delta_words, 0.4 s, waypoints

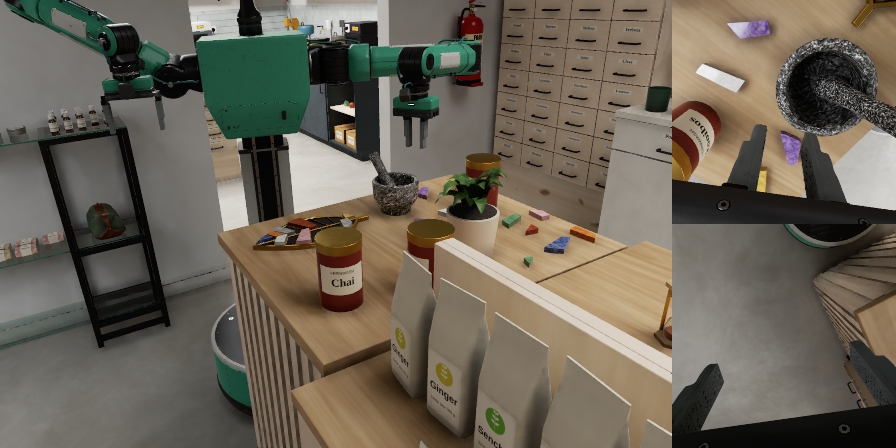R -518 291 1305, 0 100 0, 99 0 16, 110. L 192 386 1357, 1 100 0, -82 1 57, 31. Base. Camera 581, -2 41 91, 100 5 0

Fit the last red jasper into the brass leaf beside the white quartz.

R down 1 near 1 tipaway 0 L near 1 tipaway 0 B495569439
